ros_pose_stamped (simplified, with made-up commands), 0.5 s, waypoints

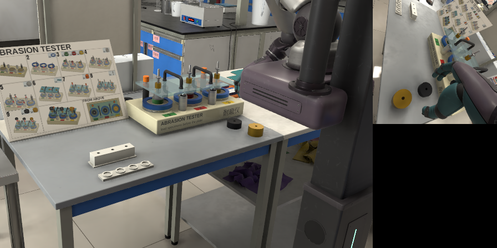R 380 -139 137, 0 0 -100, 56 83 0, 69, tips 15 5 124, 24 88 125, 6 89 125, -10 40 66, -21 39 60. Base. Camera -577 876 584, 73 -56 -39, -59 -81 6
pose: {position: {x: 0.3801, y: -0.1395, z: 0.1375}, orientation: {x: 0.293, y: 0.956, z: 0.002, w: 0.001}}
gripper: {position: 0.0690}
thumb: {thumb_x: 0.0147, thumb_y: 0.0045, thumb_z: 0.1244}
index: {index_x: 0.0239, index_y: 0.0884, index_z: 0.1251}
middle: {middle_x: 0.0065, middle_y: 0.0887, middle_z: 0.1249}
ring: {ring_x: -0.0097, ring_y: 0.0402, ring_z: 0.0658}
little: {little_x: -0.0213, little_y: 0.0388, little_z: 0.0596}
base: {forward: 0.0000, left: 0.0000, turn_left: 0.000}

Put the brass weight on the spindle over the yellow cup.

pose: {position: {x: 0.3399, y: -0.1354, z: 0.0643}, orientation: {x: 0.263, y: 0.965, z: 0.001, w: 0.000}}
gripper: {position: 0.0693}
thumb: {thumb_x: 0.0148, thumb_y: 0.0041, thumb_z: 0.1241}
index: {index_x: 0.0238, index_y: 0.0886, index_z: 0.1251}
middle: {middle_x: 0.0065, middle_y: 0.0889, middle_z: 0.1249}
ring: {ring_x: -0.0098, ring_y: 0.0401, ring_z: 0.0658}
little: {little_x: -0.0211, little_y: 0.0388, little_z: 0.0597}
